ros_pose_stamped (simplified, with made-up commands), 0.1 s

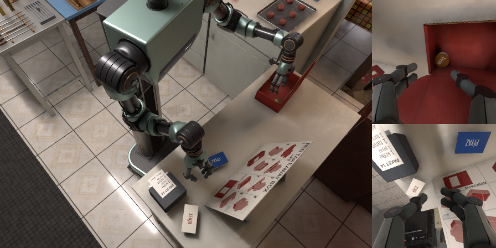R 398 -252 1032, 29 -12 -95, 49 87 4, 25, tips 0 -22 146, 12 21 147, -12 21 147. L 474 363 972, 17 -27 -95, 21 95 -23, 66, tips 0 42 145, 12 -41 146, -12 -41 146. Base. Camera 528 -566 2024, -26 42 -87, 83 55 1
right_pose: {position: {x: 0.3978, y: -0.2516, z: 1.0318}, orientation: {x: 0.254, y: 0.954, z: -0.023, w: 0.159}}
right_gripper: {position: 0.0253}
right_thumb: {thumb_x: 0.0000, thumb_y: -0.0216, thumb_z: 0.1455}
right_index: {index_x: 0.0115, index_y: 0.0208, index_z: 0.1466}
right_middle: {middle_x: -0.0115, middle_y: 0.0207, middle_z: 0.1466}
left_pose: {position: {x: 0.4744, y: 0.3626, z: 0.9716}, orientation: {x: 0.092, y: 0.983, z: -0.129, w: 0.097}}
left_gripper: {position: 0.0661}
left_thumb: {thumb_x: 0.0000, thumb_y: 0.0423, thumb_z: 0.1452}
left_index: {index_x: 0.0115, index_y: -0.0407, index_z: 0.1463}
left_middle: {middle_x: -0.0115, middle_y: -0.0410, middle_z: 0.1464}
base: {forward: 0.0000, left: 0.0000, turn_left: 0.000}

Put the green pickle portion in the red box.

right_pose: {position: {x: 0.3976, y: -0.2520, z: 1.0317}, orientation: {x: 0.254, y: 0.954, z: -0.022, w: 0.160}}
right_gripper: {position: 0.0251}
right_thumb: {thumb_x: 0.0000, thumb_y: -0.0219, thumb_z: 0.1456}
right_index: {index_x: 0.0115, index_y: 0.0205, index_z: 0.1470}
right_middle: {middle_x: -0.0115, middle_y: 0.0205, middle_z: 0.1470}
left_pose: {position: {x: 0.4574, y: 0.3321, z: 0.9733}, orientation: {x: 0.169, y: 0.974, z: -0.113, w: 0.099}}
left_gripper: {position: 0.0719}
left_thumb: {thumb_x: 0.0000, thumb_y: 0.0453, thumb_z: 0.1452}
left_index: {index_x: 0.0115, index_y: -0.0439, index_z: 0.1463}
left_middle: {middle_x: -0.0115, middle_y: -0.0437, middle_z: 0.1464}
base: {forward: -0.0002, left: 0.0001, turn_left: 0.000}
